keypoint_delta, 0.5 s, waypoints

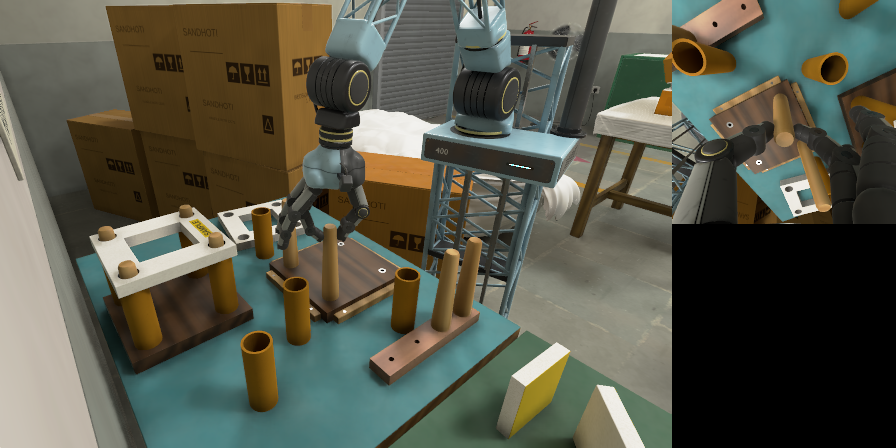R -11 379 681, -6 100 -1, -98 -6 -17, 20, tips 0 -23 175, 30 94 176, 0 20 177, -30 95 176. Base. Camera 1453, 0 47 88, 100 0 0

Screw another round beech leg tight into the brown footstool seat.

R501500495483500494514502522t500527487i500500500m500460478r500500500 B500500500
